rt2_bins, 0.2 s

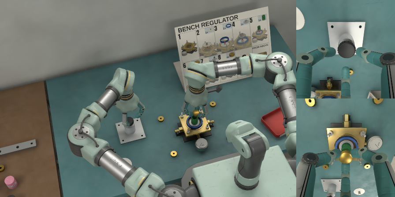R 483 -8 120, 0 0 -100, -87 50 0, 22, tips 0 -18 145, 17 10 145, -17 10 146. L 551 251 102, 1 0 -100, 86 50 0, 46, tips 0 32 146, 27 -15 146, -26 -15 146. Base. Camera -473 340 1523, 61 -10 -79, -26 -96 -7

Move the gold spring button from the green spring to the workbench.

0 136 101 121 128 128 128 242 128 129 128 128 128 128 128 128 128 119 98 136 128 128 128 192 128 123 127 122 131 126 134 131 126 128 128 128
